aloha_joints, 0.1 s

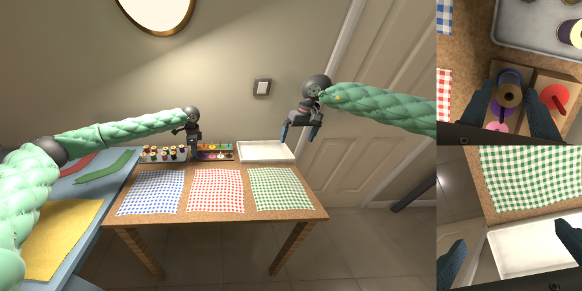R joints 96 67 -85 119 -83 98 -128, 656 -360 194, 0 0 -100, 0 100 0, 110. L joints 82 37 -84 102 84 -93 -26, 775 97 52, -1 0 -100, 100 -1 -1, 41. Torso joints 558. Base. Camera 150 -6 534, 81 -3 -58, -4 -100 0
[1.426, 0.639, -1.457, 1.780, 1.464, -1.618, -0.452, 0.37, 1.674, 1.169, -1.486, 2.071, -1.455, 1.705, -2.230, 1.00, 0.558, 0.000, 0.000, 0.000]

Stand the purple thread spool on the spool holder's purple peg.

[1.440, 0.641, -1.444, 1.781, 1.480, -1.637, -0.453, 0.37, 1.674, 1.169, -1.486, 2.071, -1.455, 1.705, -2.230, 1.00, 0.558, 0.000, 0.000, 0.000]
